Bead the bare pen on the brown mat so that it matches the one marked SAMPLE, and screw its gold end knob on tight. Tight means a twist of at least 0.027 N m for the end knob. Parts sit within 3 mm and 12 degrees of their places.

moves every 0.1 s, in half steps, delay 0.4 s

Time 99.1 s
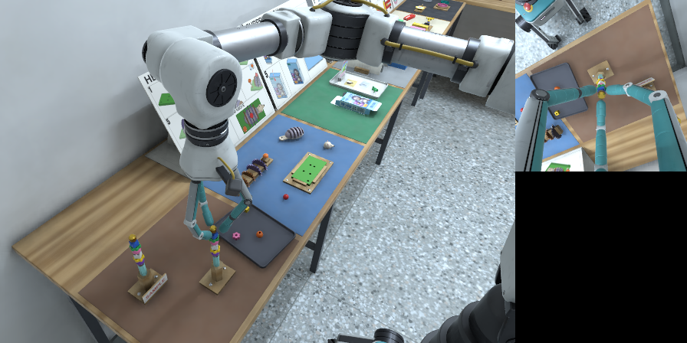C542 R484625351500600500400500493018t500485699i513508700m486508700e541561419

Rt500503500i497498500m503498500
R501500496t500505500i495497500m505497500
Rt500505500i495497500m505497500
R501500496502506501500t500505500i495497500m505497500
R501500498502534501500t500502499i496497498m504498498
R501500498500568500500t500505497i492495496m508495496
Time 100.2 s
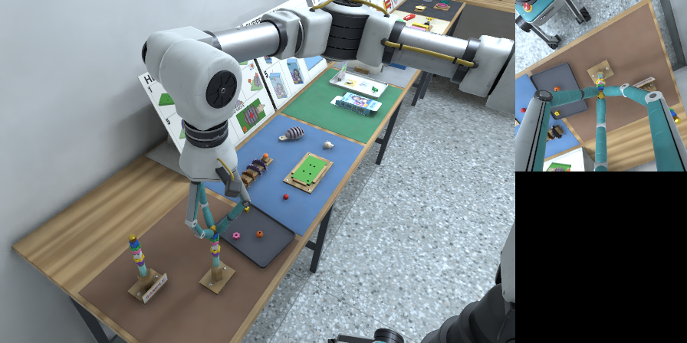C542 R484626351500600500400500508008t500489699i509505699m491505699e541561418

R501498498500634500500
R501498498500634500500
R503498499500636500500
R503498499500636500500
R501498496500636500500
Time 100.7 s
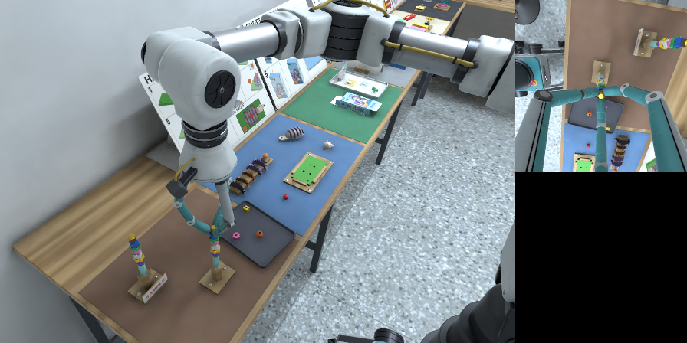C542 R484626350500600500458500591008t500489699i509505699m491505699e541561418

R501498496502634501500
R501498496502634501500
R501498498502634501500e501492503
R501498498499634502500
R501498498499634502500
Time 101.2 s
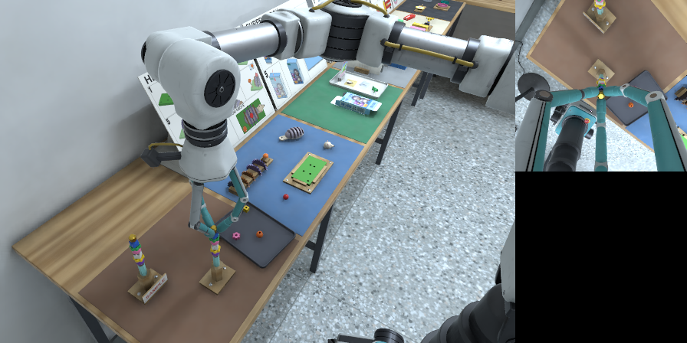C542 R484626351500600500546500589008t500490699i509505699m491505700e541561418

R501498496500634500500
R501498496500634500500
R501498496500636500500
R501498498500636500500
R501498498500636500500i492497497m506495497
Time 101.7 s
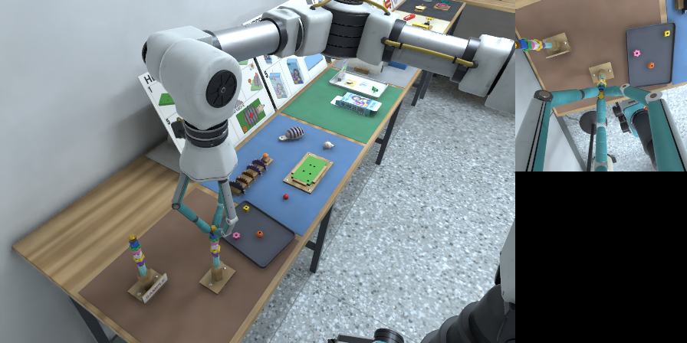C542 R484626351500600500600500510008t500490699i509505699m491505700e541560419

R501498498500634500500
R501498496500634500500
R501498496500634500500
R501498496500632500500
R501498498500624500500
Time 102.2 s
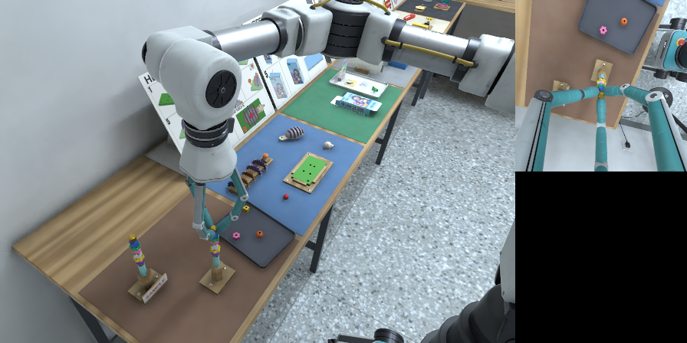C542 R484626351500600500561500421008t500490699i509505699m491505699e541560419

R501498498500608500500
R501498498500572500500
hold
hold
hold
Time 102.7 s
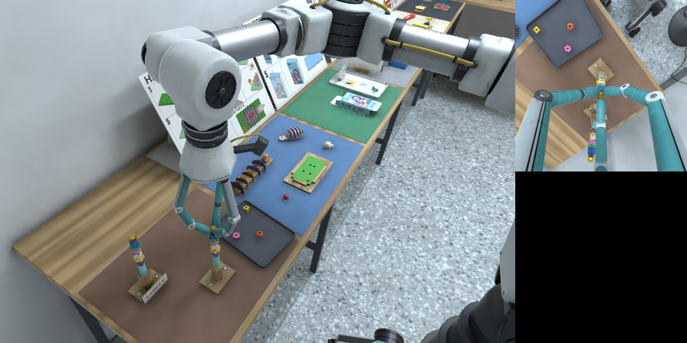C542 R484626350500600500470500405008t500489699i509505699m491505699e541559418

R503496497500500500500
hold
hold
R501498498
Rt500504499i494498498m505497498
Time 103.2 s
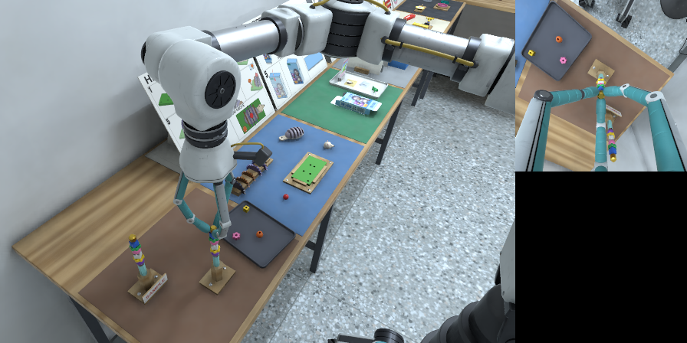C542 R484626351500600500449500414008t500489699i509505699m491505699e541559418

Rt500501500i498499500m502499500
Rt500499500i501500500m499500500
Rt500499500i501501500m499500500
Rt500498500i502501500m498501500
Rt500497500i502501500m498501500
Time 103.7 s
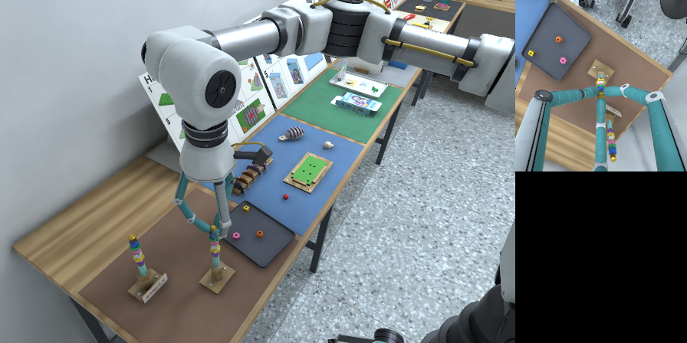C542 R484626351500600500449500414009t500489699i509506699m491505699e541559418

Ri502501500m498501500
Ri502501500m498501500
hold
hold
R501498496500494500500t500499500
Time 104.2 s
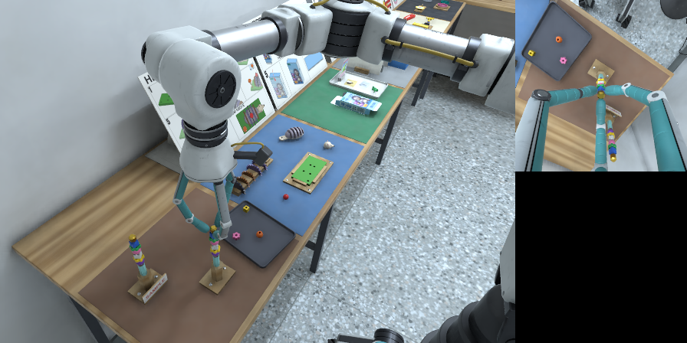C542 R484626351500600500449500414015t500486699i512507700m488507700e541559418

R501498496500466500500
R501498496500432500500
R501498498500400500500
R501498498500380500500
R501498498500370500500
R501498498502366501500
R501498496502366501500
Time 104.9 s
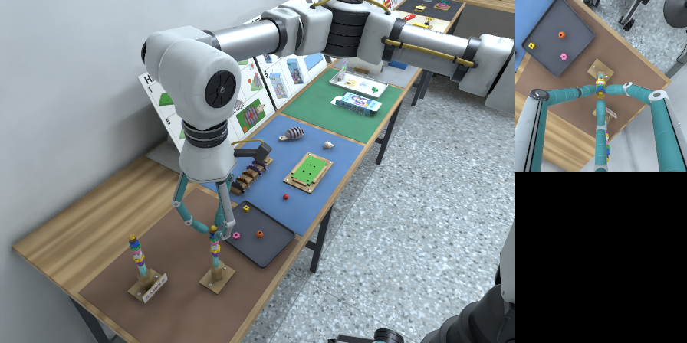C542 R484626350500600500471500404018t500484699i513508700m486507700e541559418

R503498497502366501500
R503498497500366500500
R503498499500366500500
R501498498500366500500
R501498498500366500500
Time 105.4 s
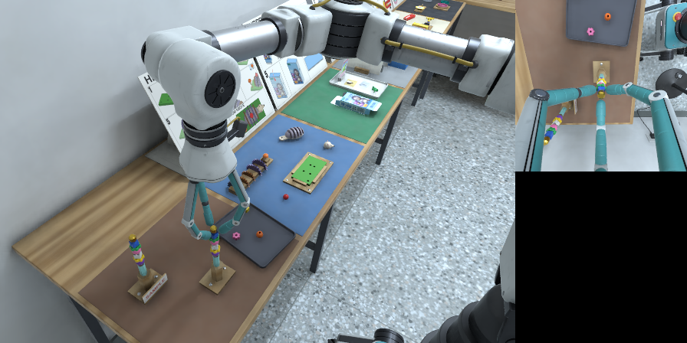C542 R484626351500600500554500416018t500484699i513508700m486507700e541560418

R501498498500366500500
R501498498500366500500
R501498498500364500500
R501498496502364501500
R501498496502364501500
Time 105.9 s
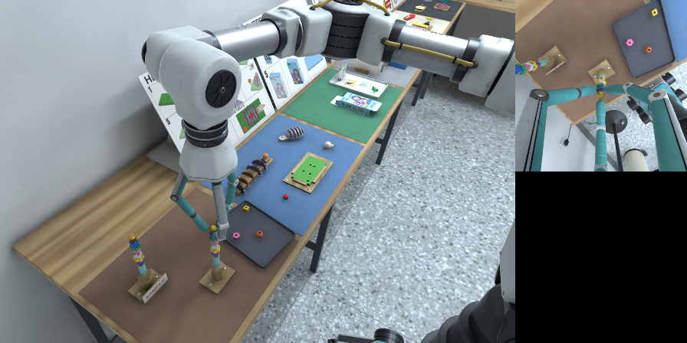C542 R484626351500600500600500499018t500484699i513508700m486507700e541560419

R501498496500366500500
R501498498500366500500
R501498498500366500500
R501498498500366500500
R503498497500366500500
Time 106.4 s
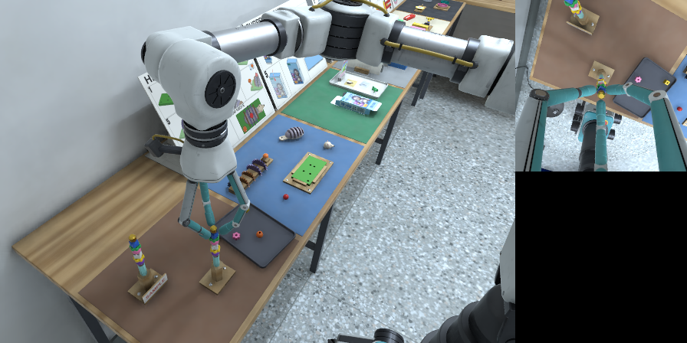C542 R484626350500600500545500589018t500484699i513508700m486507700e541560418

R501498498500366500500
R501498498500366500500
R501498498500366500500
R501498496500366500500
R501498496502376501500
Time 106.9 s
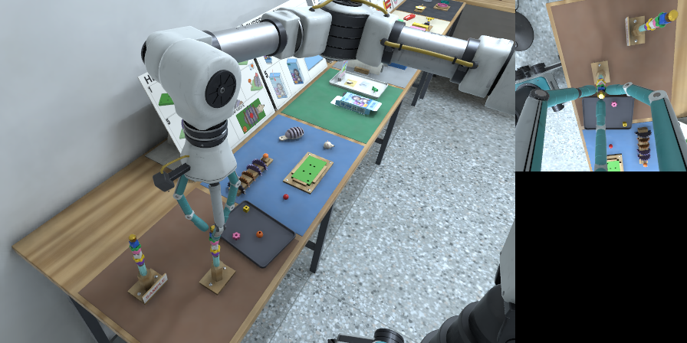C542 R484625350500600500459500591018t500484699i513508700m486507700e541561418

R501498498502392501500
R503498499502430501500
R503498499501464498500
hold
hold
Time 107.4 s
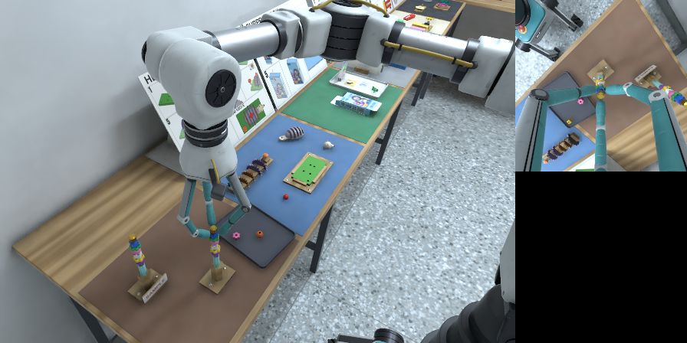C542 R484625350500600500400500507018t500484699i513508700m486507700e541561418

hold
Rt500502500i497498500m503499500
Rt500505500i495497500m505497500
R499500496m505497500
Rt500505500i495497500m505497500
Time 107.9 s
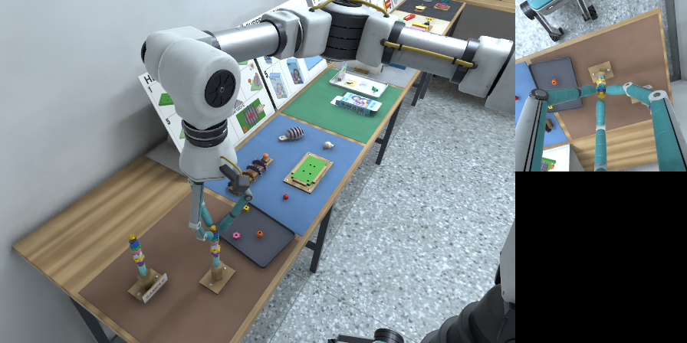C542 R484625351500600500401500484018t500484699i513508700m486507700e541561418

Rt500502499i496498498m504498498
Rt500506498i490494496m510495496
Rt500511496i485491493m515492493
Rt500512495i484491493m516491493
hold
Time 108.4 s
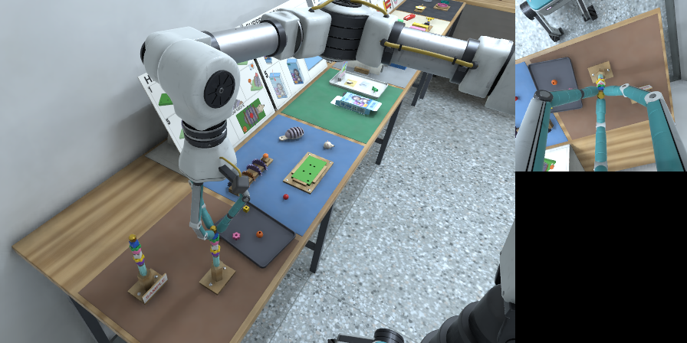C542 R484626350500600500401500484009t500488699i509505700m491505700e540561418

hold
R501498498500506500500
R501498498500534500500i485490493
R501498498499568502500
R503498497499600502500
R503498497500620500500
R503498497500630500500i485492493m514489493
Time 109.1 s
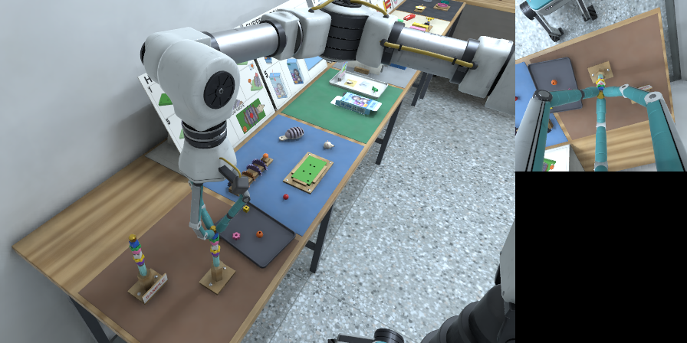C542 R484626350500600500401500485007t500490698i508505699m492505699e540561418

R501498498500634500500
R501498498500634500500
R501498498500634500500
R501498496500634500500i485493494m513489494
R501498496500634500500
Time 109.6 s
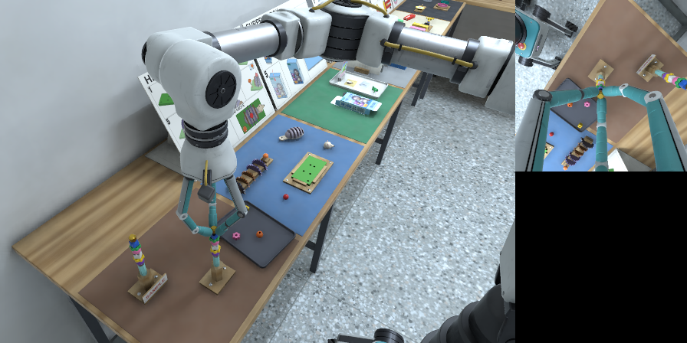C542 R484626350500600500420500560007t500489698i508504699m492506699e541561418

R501498496500634500500
R501498498500634500500
R501498498500636500500m513488493
R501498498500636500500
R501498496500636500500
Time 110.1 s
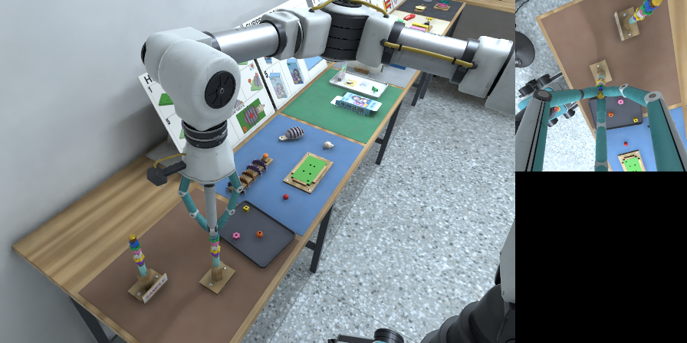C542 R484626350500600500507500600007t500489699i508504699m492505699e541561418

R501498496502634501500
R501498496502634501500
R501496496502634501500e502492501
R501498498500634500500
R501496498500634500500
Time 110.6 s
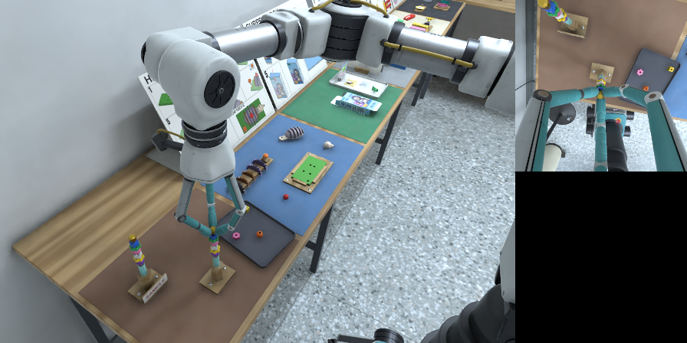C542 R484626351500600500588500547007t500489699i507505699m491505699e541561418

R501498498500634500500
R501498498500634500500
R501498496500636500500
R503498499500636500500
R501498498500636500500
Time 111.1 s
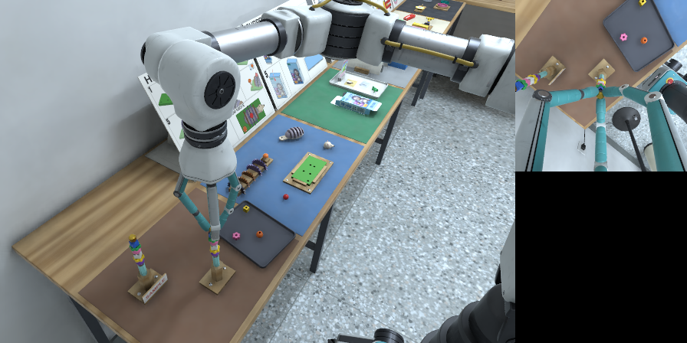C542 R484626350500600500592500461007t500489699i507505699m491505699e541560418

R501498498502632501500
R501498498502622501500
R501498496500606500500m512487494
R501498498500572500500i483495494
hold
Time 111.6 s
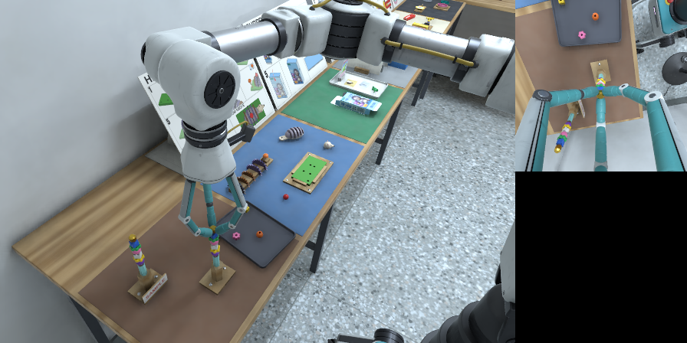C542 R484626350500600500516500401007t500489699i508504699m491504699e541560418

Ri481497493m508485494
hold
Ri481498493m508484494
Rt500509497i486498495m507490496
Rt500503499i495499499m502496499
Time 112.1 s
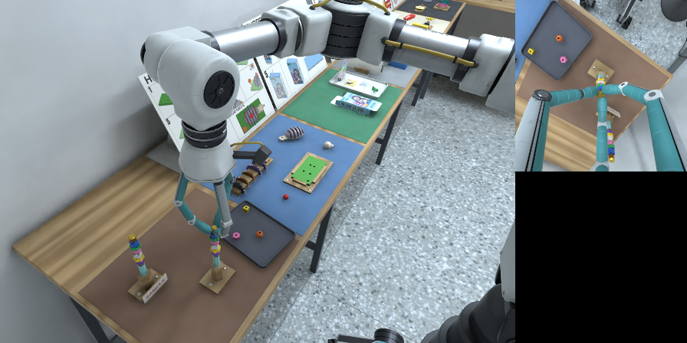C542 R483626351500600500449500414007t500489699i510502699m494506699e541560418

Rt500499500i501500500m499500500
Rt500499500i501501500m499500500
Rt500498500i501501500m498500500
Rt500498500i501502500m498500500
hold
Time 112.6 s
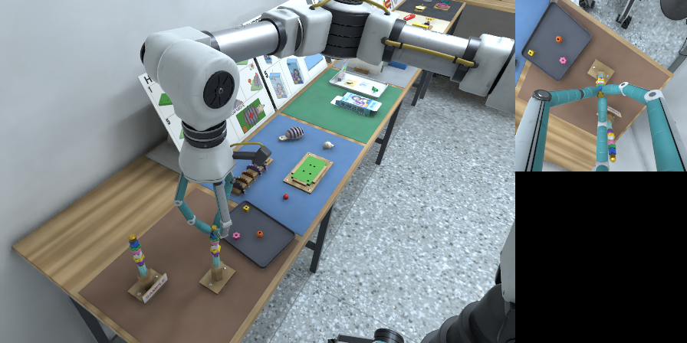C542 R483626351500600500449500414008t500488699i511502699m494506699e541560418

Rt500501500
Rt500501500i501502500m497501500
Rt500500501i501503500m496501500
R503498497500496500500
R503498497500472500500t500499500i500502500
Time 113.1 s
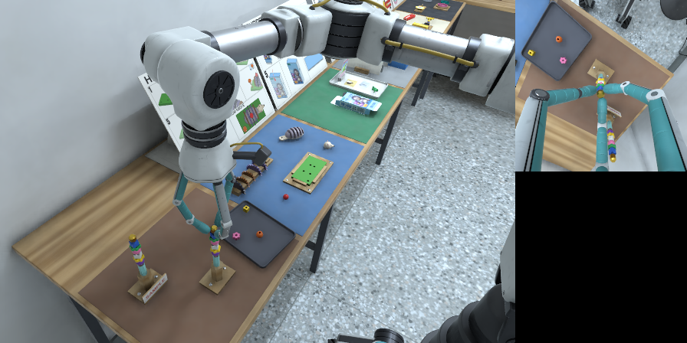C542 R483626351500600500449500414014t500485699i513504699m491507699e541560418

R501498496500440500500t500499500
R501498498500410500500
R501498498500394500500m499500500
R501498498500394500500
R501498496500404500500
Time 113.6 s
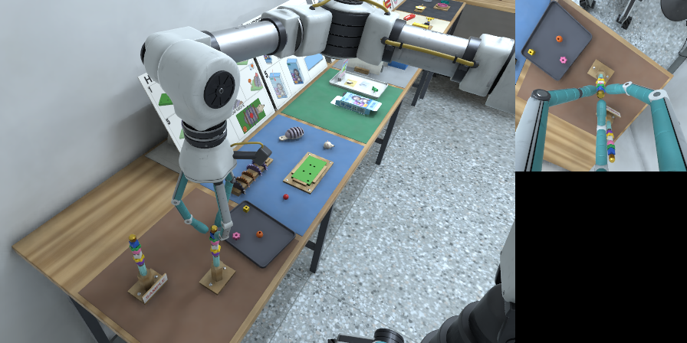C542 R484626350500600500453500412017t500485700i514507699m487508699e541560418

R501498496500436500500
hold
R501498498501490503500
hold
hold
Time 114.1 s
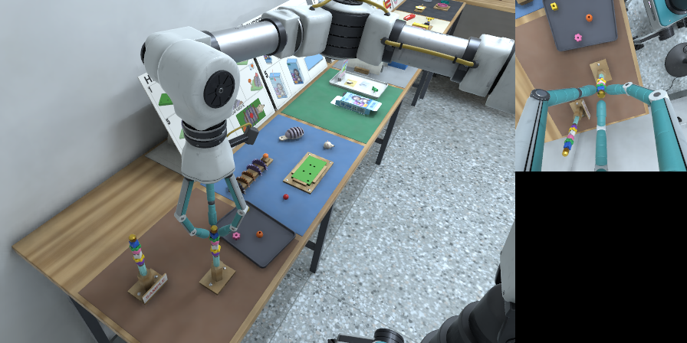C542 R484626351500600500522500402018t500485700i513507699m486508699e541560418

R503498499500500500500t500503500i497499500m502499500
R504498501t500505500i496498500m503498500
Rt500505500i496498500m503498500
R502498501500506500500t500505500i496497500m503498500
R501498498500530500500t500502500i495497500m504498500
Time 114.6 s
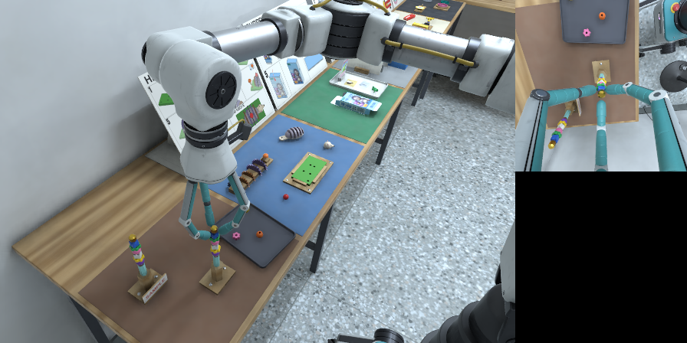C542 R483626350499600500536500407018t500485700i513507699m486508699e541560418

R501498496500562500500i498499499m501499500
R501498496500592500500t500506497i493496496m506496497
R501498496500608500500t500511496i487493494m512492495
R501498498500608500500t500513495i483492493m515490493
R501498498500596500500i482494493
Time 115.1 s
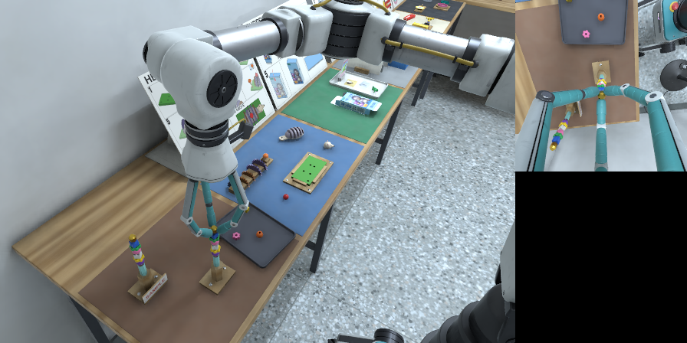C542 R484626351500600500531500405010t500490700i510506700m490506700e541560419

R501498498500564500500m511488494
R501496496500532500500i480497494m509486495
Ri480498494m509485495
Ri480499494m509484495
R501498498
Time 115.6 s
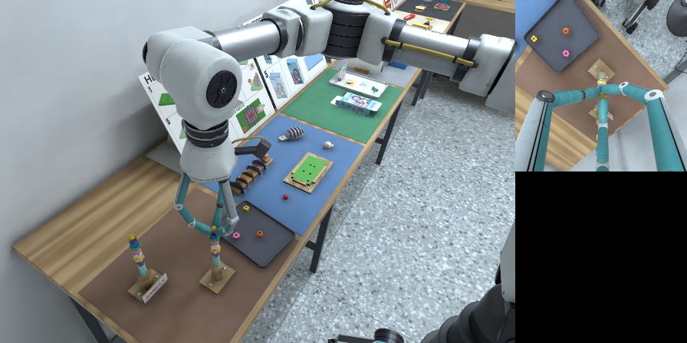C542 R484626351500600500461500408007t500492699i511502699m493508699e541560419

Rt500509497i486498495m508489495
Rt500503499i495500498m503496498
Rt500499500i501500500m500501500
Rt500499500i501501500m499500500
Rt500498500i501501500m498500500
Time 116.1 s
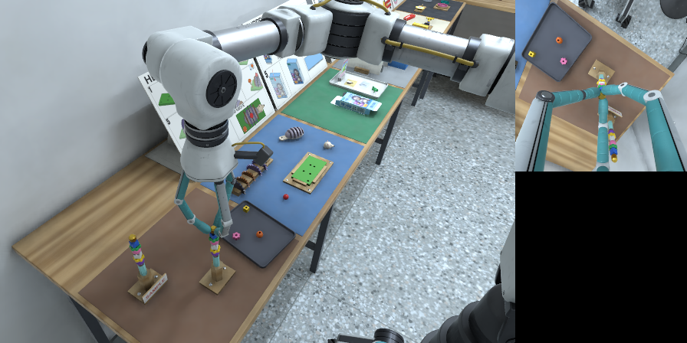C542 R484626351500600500449500414007t500492699i509502699m492508699e541560419

Rt500498500i501502500m497501500
Rt500494500i504504500m495502500
Rt500489500i509508500m490504500
Rt500485500i512510500m486505500
Rt500483500i514510500m484506500
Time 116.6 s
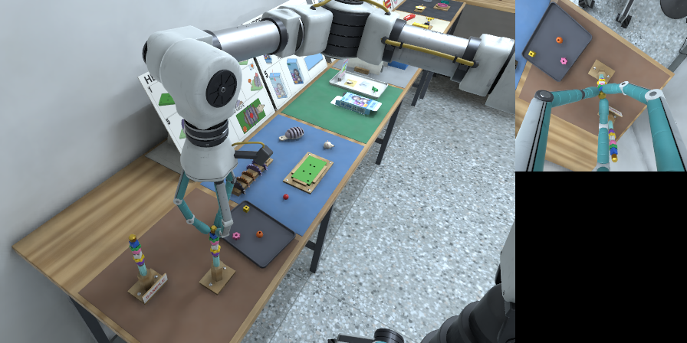C542 R484626351500600500449500414011t500490699i512502699m491510699e541560419

Rt500485500i513509500m485506500
Rm492504500
Rt500496500
Ri501501500m499500500
hold
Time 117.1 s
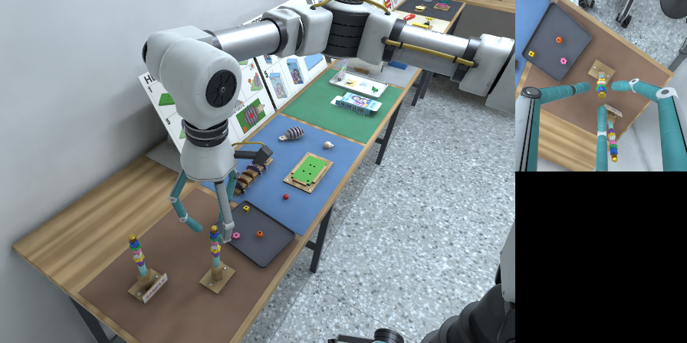C542 R484626351500600500449500414045t500472699i525513700m475516699e541560419

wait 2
R501494496
R503488497
R503478497502496507500
R505470497503490516500
R507460498506484527500
R511452497506478533500
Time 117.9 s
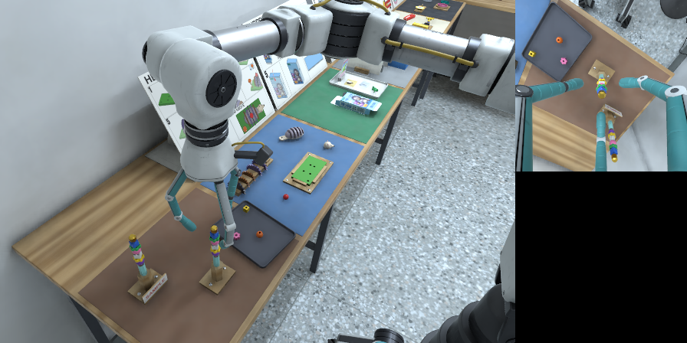C542 R484625351500600500449500414063t500462699i533519699m467519699e541560419

R513446498509474538500
R514446496509474538500
R514444496509474538500
R514446496509474538500
R517446499509474538500
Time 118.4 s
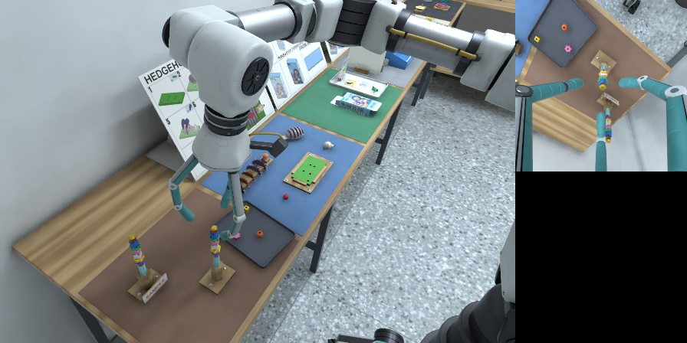C542 R484618351484599502458495410063t500462699i533519699m467519699e544555422

R519446500509474538500
R521446500509474538500e543472543
R521448500509472538500e547474544
R523452501509472538500
R527456502509474538500
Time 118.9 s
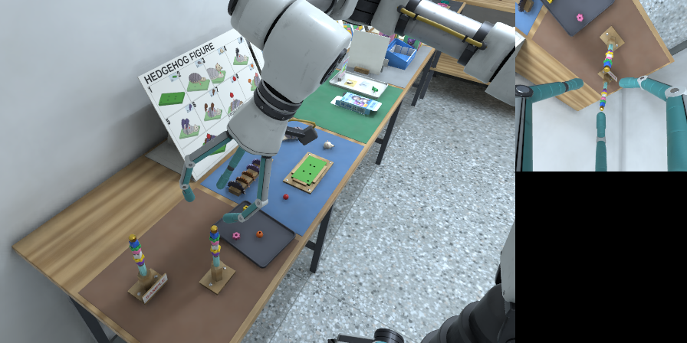C542 R485606351455589503478492403063t500462699i533519699m467519699e550547430

R527464502509474538500
R527472502509474538500
R520480502506478533500
R516486501504482527500
R509492499503490516500
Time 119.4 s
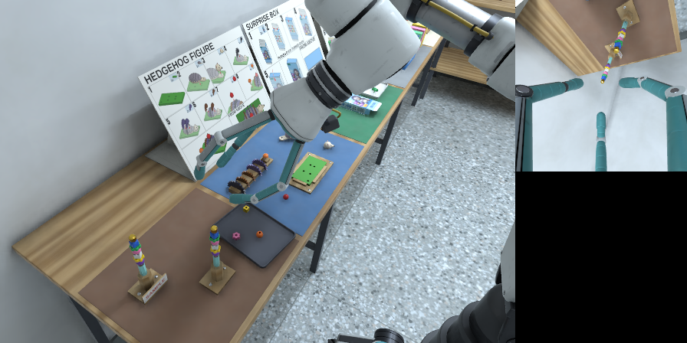C542 R488594352429571496502496400063t500462699i533519699m467519699e562542440

R505496497
hold
hold
hold
hold
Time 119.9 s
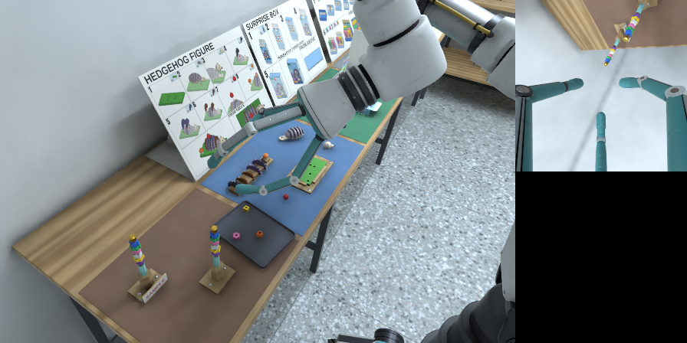C542 R491590352419557489514501401063t500462699i533519699m467519699e568544446

hold
hold
hold
hold
hold
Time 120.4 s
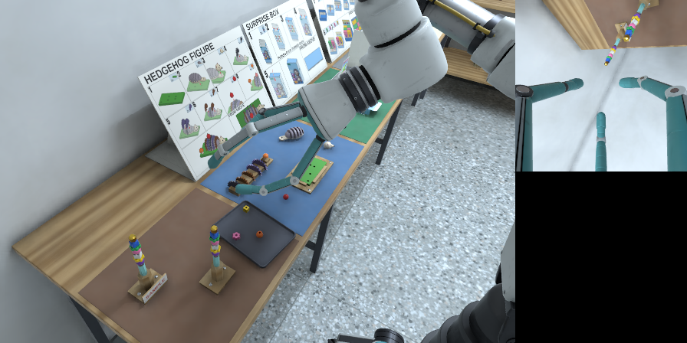C542 R491590352419557489514501401063t500462699i533519699m467519699e568544446

hold
hold
hold
hold
hold
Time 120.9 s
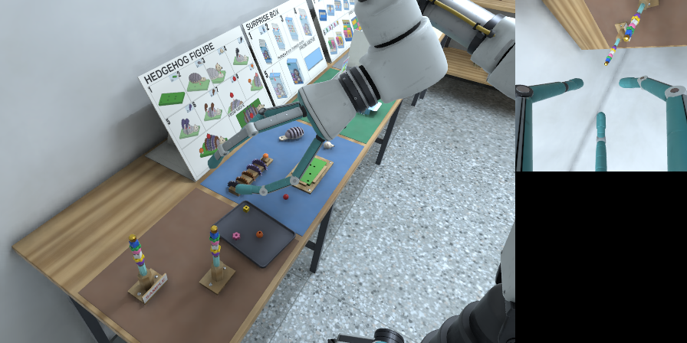C542 R491590352419557489514501401063t500462699i533519699m467519699e568544446

done
